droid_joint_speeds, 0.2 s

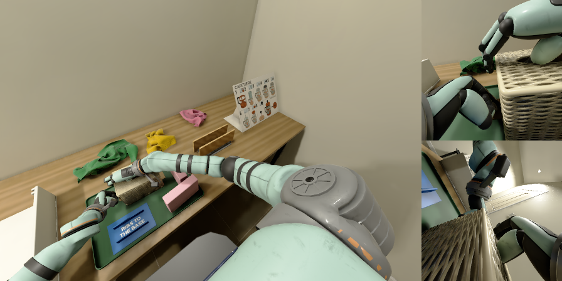R joints 44 19 -48 76 93 -30 -61, 527 78 908, 44 44 -78, 3 86 50, 24, tips 12 19 104, 17 56 105, 4 56 105. L joints 34 40 -57 98 17 -52 122, 511 97 843, 23 -56 -80, -95 -31 -5, 0, tips 18 -37 68, 15 -40 105, 5 -37 62. Torso joints 313. Base. Head -36 43. Camera 91 -49 1445, 55 -43 -71, -59 -81 4

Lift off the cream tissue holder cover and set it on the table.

[0.00, 0.00, 0.00, 0.00, 0.00, 0.00, 0.00, 0.80, 0.000, 0.006, 0.000, 0.000, -0.015, 0.000, 0.000, -0.015, 0.000, 0.00, -0.02, 0.00, -0.03, -0.02, 0.02, 0.00, 1.00, 0.000, 0.000, 0.000, 0.000, 0.000, 0.000, 0.000, 0.000, 0.000, 0.000, 0.000, 0.000, 0.00, 0.00, 0.00]
